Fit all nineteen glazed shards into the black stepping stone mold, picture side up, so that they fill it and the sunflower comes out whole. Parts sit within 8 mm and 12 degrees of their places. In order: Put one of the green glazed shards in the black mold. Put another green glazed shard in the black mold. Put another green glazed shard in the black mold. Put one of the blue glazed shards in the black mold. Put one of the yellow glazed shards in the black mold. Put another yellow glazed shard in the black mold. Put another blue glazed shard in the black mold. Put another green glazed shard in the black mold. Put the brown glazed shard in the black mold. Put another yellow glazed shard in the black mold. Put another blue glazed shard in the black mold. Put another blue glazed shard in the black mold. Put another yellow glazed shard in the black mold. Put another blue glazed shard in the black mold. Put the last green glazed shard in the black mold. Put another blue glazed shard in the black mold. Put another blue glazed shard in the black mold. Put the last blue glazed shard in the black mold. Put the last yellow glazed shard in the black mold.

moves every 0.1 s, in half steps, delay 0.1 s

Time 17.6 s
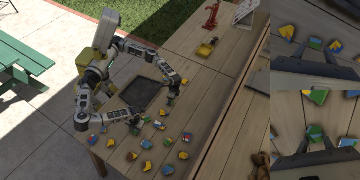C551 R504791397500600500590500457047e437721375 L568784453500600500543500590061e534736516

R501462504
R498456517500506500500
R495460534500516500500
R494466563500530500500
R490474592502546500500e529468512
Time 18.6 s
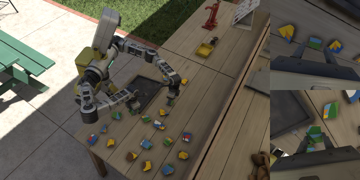C551 R500779430500600499548499412047e450709380 L568784453500600500543500590061e534736516

R488502628502586500500e592450572
R488506628502584500500e593452588
R488508628502580500500e588456601
R488512620502568500500e577466606
R489512605502554500500
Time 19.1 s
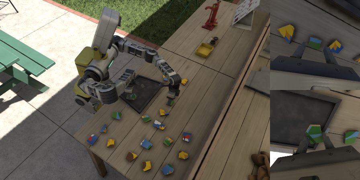C551 R496780464500600499474499403047e474696402 L568784453500600500543500590061e534736516

R493510577502538500500
R496506548502524500500
R501504522 L500500500
hold
hold
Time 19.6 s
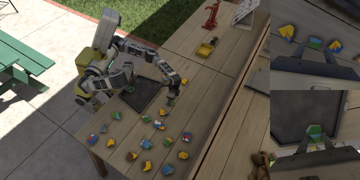C551 R494783481500600500446500416047e484692419 L568784453500600500543500590061e534736516

hold
R500502498500502500500 L503482514
R500506498 L508466527
R500516500 L511464532
R500524500 L508474529
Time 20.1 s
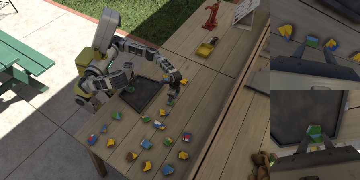C551 R494784481500600500445500417047e484693419 L569780457500600500543500590061e535735519

R500522500 L506486517
R498514502
R498508500 L500500500
R500504500500500500510
R500500500500500500505
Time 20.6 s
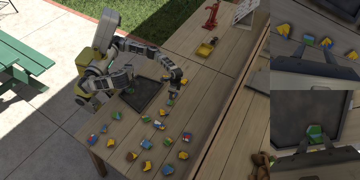C551 R494788481500600500445500416047e486694421 L570777460500600500543500590061e537734523

hold
hold
R500498500
R500484500
R502468498500498500500
R508464488500490500500
